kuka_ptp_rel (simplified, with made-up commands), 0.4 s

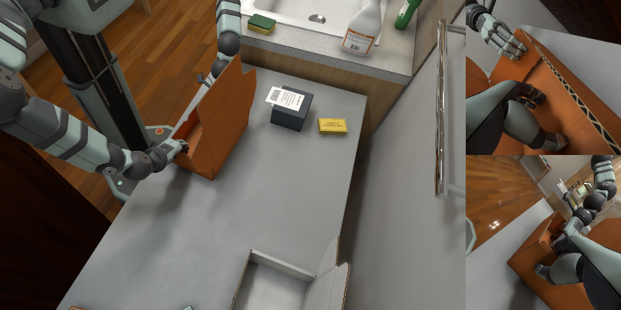R joints 99 47 19 97 -12 -29 -122, 389 -214 53, 1 18 -98, 2 98 18, 13, tips 13 43 101, 17 69 107, 3 69 104, -11 72 102. L joints 64 20 80 84 33 6 -125, 429 -43 14, 8 0 -100, -6 100 -1, 64, tips 13 -1 104, 17 -78 105, 4 -78 105, -11 -79 102. Torso joints 826. Base. Camera 737 -546 773, -23 49 -84, 90 43 0

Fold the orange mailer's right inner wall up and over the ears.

R: PTP_REL {A1 1.32, A2 -3.14, A3 -0.90, A4 1.51, A5 2.98, A6 4.57, A7 0.74}
R: GRIP(0.0)
R: SET_ring({ring_x 0.0, ring_y 2.1, ring_z 0.0})
L: PTP_REL {A1 0.03, A2 0.00, A3 0.01, A4 -0.10, A5 0.02, A6 -0.13, A7 -0.02}
L: GRIP(65.0)
L: SET_middle({middle_x -1.3, middle_y -0.4, middle_z 0.9})
